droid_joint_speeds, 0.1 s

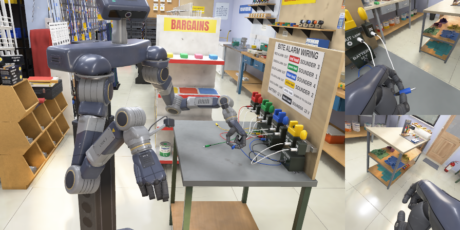R joints 67 28 -47 126 14 -105 43, 423 -344 184, 19 18 -97, 70 -71 0, 8, tips 17 30 106, 18 63 108, 7 44 74, -10 40 66, -21 39 60. L joints 82 46 -78 93 71 -68 8, 474 279 82, -10 -49 -86, -99 4 10, 0, tips 18 -36 106, 19 -57 108, 7 -45 63, -10 -43 56, -22 -42 51. Torso joints 627. Base. Camera 722 -942 661, -40 85 -33, 90 44 5

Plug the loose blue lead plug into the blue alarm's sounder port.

[-0.02, 0.04, 0.02, 0.00, 0.03, -0.03, 0.02, 0.91, 0.000, 0.000, 0.000, 0.000, 0.000, 0.000, 0.000, 0.000, 0.000, 0.000, 0.000, 0.000, 0.000, 0.000, 0.000, 0.12, -0.02, 0.03, 0.23, -0.51, 0.02, 0.85, 1.00, 0.000, 0.000, 0.000, 0.000, 0.000, 0.000, 0.000, 0.000, 0.000, 0.000, 0.000, 0.000, 0.000, 0.000, 0.000, -0.010, 0.000, 0.000, 0.00]
